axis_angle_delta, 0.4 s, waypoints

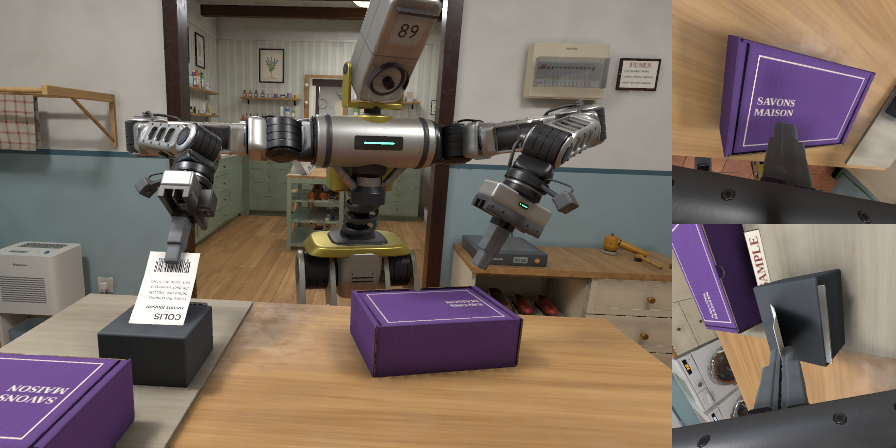R 453 -411 158, 62 -13 -78, -76 16 -63, 0. L 491 74 152, 0 -44 -90, 1 -90 44, 0. Base. Camera 1132 -299 355, -96 19 -21, 19 98 3

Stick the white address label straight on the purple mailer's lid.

right position: 0.2 1.9 5.1; rotation: -0.06 0.47 0.88 9.2; gripper: 0.0
left position: 0.0 0.0 0.0
base: 0.0 0.0 0.0
